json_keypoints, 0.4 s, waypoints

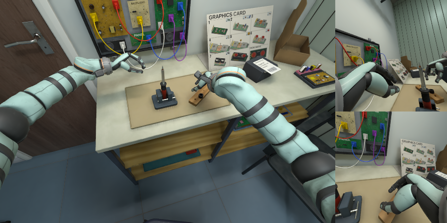R 667 -56 101, 21 54 -82, 94 -33 2, 18, tips 13 18 105, 13 60 105, 6 37 59. L 700 166 152, 0 -82 -57, -77 36 -53, 7, tips 13 -30 105, 18 -49 106, 4 -49 106. Camera 216 9 514, 60 7 -79, 9 -100 -2
{"right": {"points": [642.4, -121.2, 198.9, 649.4, -50.1, 100.7, 684.8, -62.6, 101.3], "thumb": [13.2, 18.3, 104.6], "index": [12.9, 60.1, 105.2], "middle": [5.5, 36.9, 59.5]}, "left": {"points": [699.2, 263.9, 220.8, 689.3, 170.5, 145.0, 709.9, 160.7, 159.1], "thumb": [12.9, -29.8, 104.7], "index": [17.8, -49.0, 105.5], "middle": [3.5, -49.4, 105.6]}}

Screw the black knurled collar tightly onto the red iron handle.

{"right": {"points": [636.2, -189.2, 150.0, 652.9, -111.8, 57.8, 687.1, -128.4, 57.9], "thumb": [13.1, 18.1, 104.6], "index": [12.4, 59.8, 105.2], "middle": [4.8, 36.3, 62.3]}, "left": {"points": [699.2, 263.5, 220.5, 689.3, 170.0, 144.7, 709.8, 160.3, 158.7], "thumb": [13.0, -29.9, 104.7], "index": [17.8, -48.7, 105.8], "middle": [3.5, -49.6, 105.7]}}
